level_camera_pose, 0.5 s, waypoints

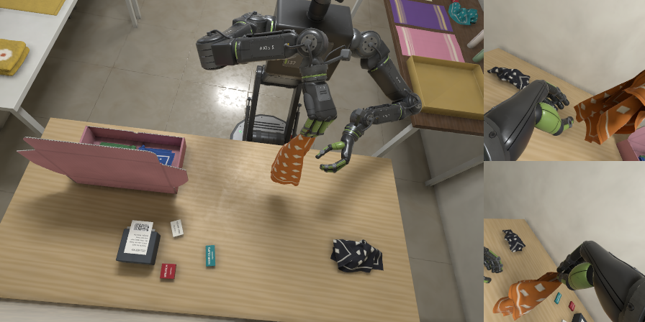R 259 605 383, -2 97 -25, 35 -23 -91, 0, tips 15 38 125, 22 50 126, 4 48 126, -13 47 121, -27 49 109. L 371 836 405, -89 38 -26, -28 -1 96, 24, tips 15 -28 124, 21 -66 125, 4 -66 126, -13 -67 122, -28 -68 109. Base. Camera 1082, 9 90 42, 100 -10 0
R565651346498597475535477409000t500500500i500500500m500500500r500500500l500500500 L593709351411538474472499596024t500500500i500500500m500500500r500500500l500500500 B500500500

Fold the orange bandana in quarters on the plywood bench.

R565650346496596474509474404000t502518493i499490496m501494497r500501500 L595713351410536477475499597024t500500501i500501501
